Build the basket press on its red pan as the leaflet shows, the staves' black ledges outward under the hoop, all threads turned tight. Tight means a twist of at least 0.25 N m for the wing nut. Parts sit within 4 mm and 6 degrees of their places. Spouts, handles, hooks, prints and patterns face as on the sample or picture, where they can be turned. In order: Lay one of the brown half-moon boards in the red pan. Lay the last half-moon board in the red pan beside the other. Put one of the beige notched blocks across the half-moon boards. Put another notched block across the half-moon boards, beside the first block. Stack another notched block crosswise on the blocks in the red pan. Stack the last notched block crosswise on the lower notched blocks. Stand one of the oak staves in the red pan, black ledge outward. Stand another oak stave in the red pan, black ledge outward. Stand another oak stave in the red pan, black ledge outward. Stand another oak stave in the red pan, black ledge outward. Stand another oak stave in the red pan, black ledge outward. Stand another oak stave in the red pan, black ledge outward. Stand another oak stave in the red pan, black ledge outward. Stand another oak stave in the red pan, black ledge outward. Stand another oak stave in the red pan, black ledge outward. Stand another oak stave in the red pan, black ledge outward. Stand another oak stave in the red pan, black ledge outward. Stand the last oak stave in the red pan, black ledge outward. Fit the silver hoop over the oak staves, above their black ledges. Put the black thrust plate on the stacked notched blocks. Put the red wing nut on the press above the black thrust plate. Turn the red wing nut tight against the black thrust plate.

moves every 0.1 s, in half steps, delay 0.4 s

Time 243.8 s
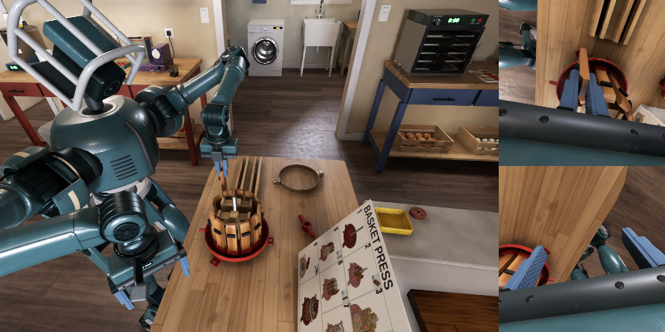C537 R449629315500600500417500445105e381570284 L470634412500600501599500489011e485563486

L513514434
L530516445
L531512462
L522508478
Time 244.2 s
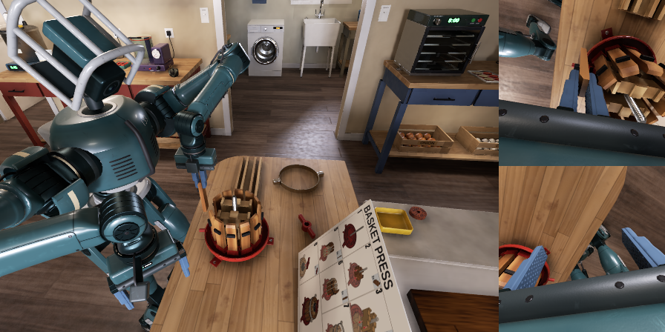C537 R449629315500600500417500445105e381570284 L458633396500600500599500489011e485556465

L511504490
hold
hold
hold
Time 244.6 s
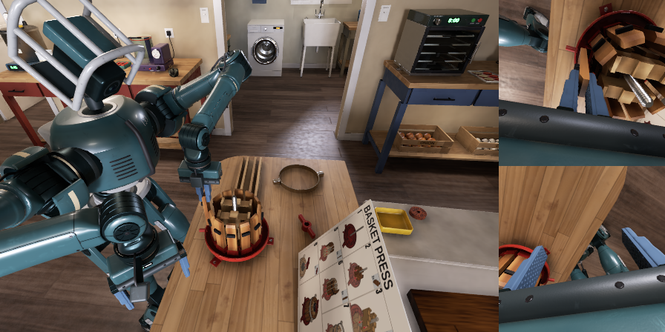C537 R449629315500600500417500445105e381570284 L463636386500600500599500490011e486559454

L501502502
L503504501
L506506498
L506506498
L506506500
L506506500501500502500
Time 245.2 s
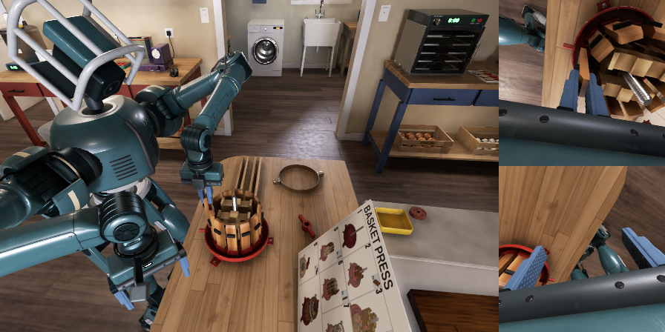C537 R449629315500600500417500445105e381570284 L464637385500600500599500489011e486560454

L506506500
L504506501
L504508499
L502510499
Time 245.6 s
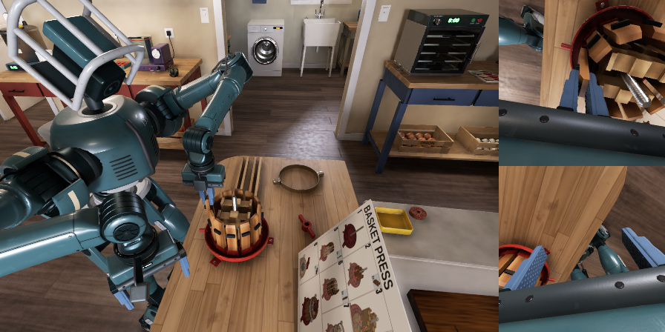C537 R449629315500600500417500445105e381570284 L465638385500600500599500490011e487561453

L500510500
L500508500
L500510500
L500510500
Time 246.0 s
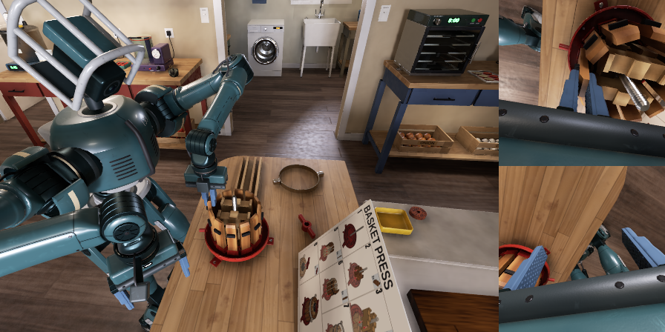C537 R449629315500600500417500445105e381570284 L466640385499600500599501490011e488562453

L500510500
L500510500
L500510500
L500510500
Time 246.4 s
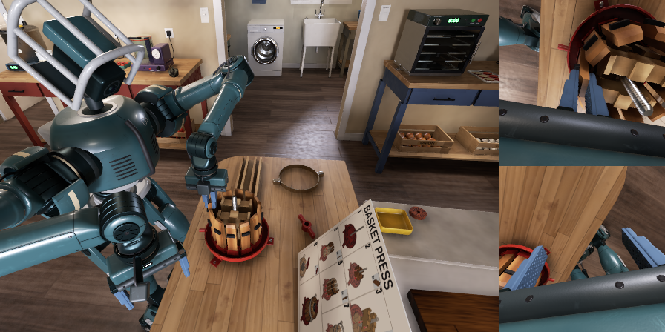C537 R449629315500600500417500445105e381570284 L466642385499600500599501490011e488563453

L500510500
L498510501
L498506501
L500504500
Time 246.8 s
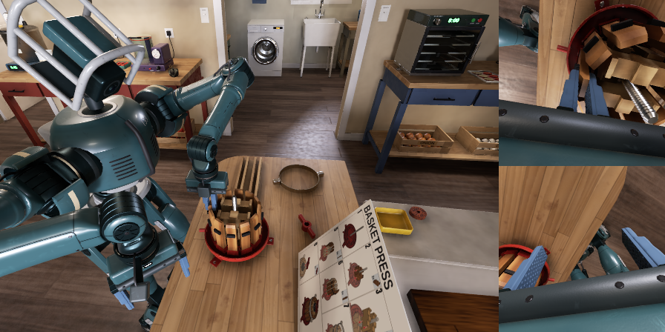C537 R449629315500600500417500445105e381570284 L466644385499600500599501490011e488564452

hold
hold
hold
L500500500
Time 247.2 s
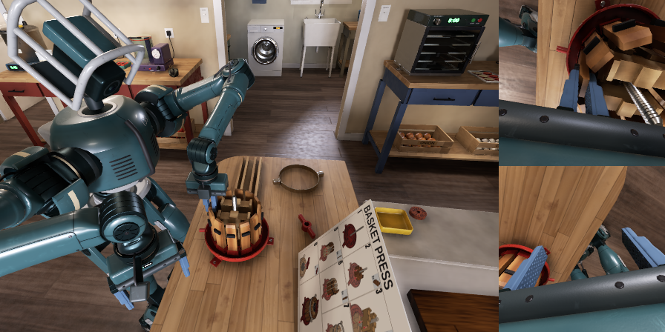C537 R449629315500600500417500445105e381570284 L466646385500600500599500490011e489564452

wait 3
L500500500500500500510
L500500500500500500508
hold
hold
L500496500
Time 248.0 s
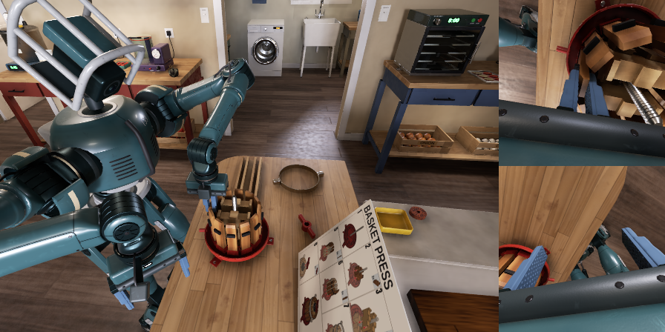C537 R449629315500600500417500445105e381570284 L466646385500600500599500489011e489565452

L500488500
L500474500
L501458502
L504452505
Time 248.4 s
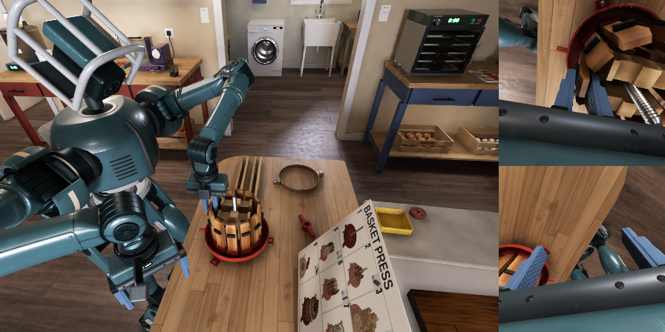C537 R449629315500600500417500445105e381570284 L466646385500600500599500489019e489565452

L507456508500496500500
L517466519500492500525
L531474534500486500500
L542486549502474499500
